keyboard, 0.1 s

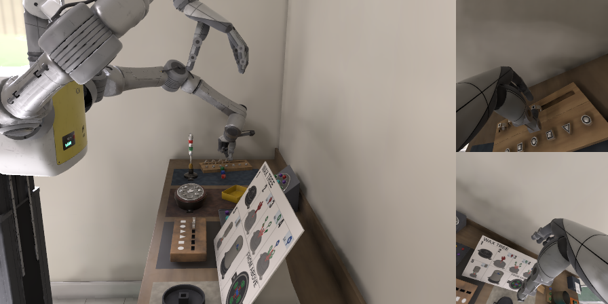R -27 110 998, 0 100 0, 100 0 -6, 104, tips 9 -10 133, 25 112 135, 7 113 135, -11 113 131. L 13 630 1854, -3 99 11, 33 11 -94, 9, tips 17 -33 123, 18 -69 124, 6 -47 80, -11 -43 71. Base. Camera 1468, 1 31 95, 100 -2 0

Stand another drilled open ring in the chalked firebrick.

L> f1 s1 x1
